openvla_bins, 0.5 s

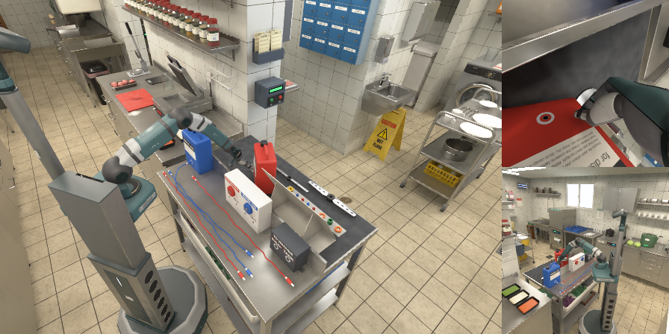R 1 0 1640, 81 50 31, -35 -1 94, 0, tips 21 43 124, 17 51 125, 7 45 63. Base. Camera 1138, 1 -77 -64

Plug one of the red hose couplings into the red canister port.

122 127 126 128 126 127 0 128 128 128 128 128 128 128 128 128 128 128 128
